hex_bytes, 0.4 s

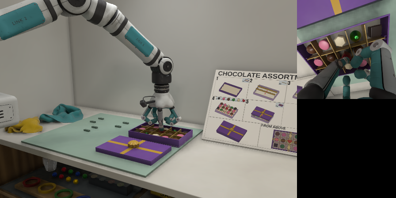R 49 357 1082, 0 100 0, 20 0 98, 21, tips 0 1 146, 26 -8 108, 16 22 108, -16 22 108, -26 -8 109. Base. Camera 401, 0 21 98, 100 1 0

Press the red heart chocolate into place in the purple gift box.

8067D3802800800800DF68007F4805800800800800800800800800800800800800800800800
